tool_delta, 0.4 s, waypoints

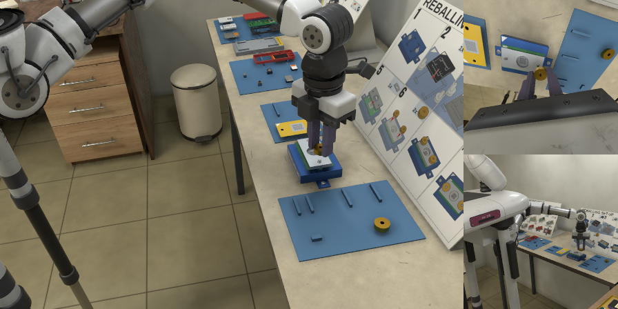R 122 494 644, 0 100 -1, 58 -1 -82, 24. Base. Camera 574, -6 61 79, 100 9 0

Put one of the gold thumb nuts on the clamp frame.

R502496514501501496490 B500500500
